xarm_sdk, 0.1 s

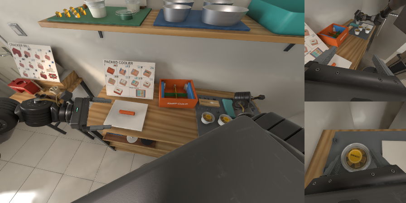R 221 -864 62, -20 -69 -69, -96 28 0, 86. L 400 49 325, -14 -89 -43, -97 21 -13, 110. Base. Camera 118 -30 699, 56 -25 -79, -41 -91 0
right.set_servo_cartesian([221.0, -864.1, 61.6, -179.9, -46.0, -106.4])
right.set_gripper_position(667)
left.set_servo_cartesian([400.4, 49.5, 325.2, -163.0, -63.5, -117.7])
left.set_gripper_position(850)
base.move(0.0, 0.0, 0.0)

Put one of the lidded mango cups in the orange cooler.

right.set_servo_cartesian([223.0, -863.5, 80.1, -179.9, -46.0, -105.9])
right.set_gripper_position(591)
base.move(-0.1, 0.0, 0.0)
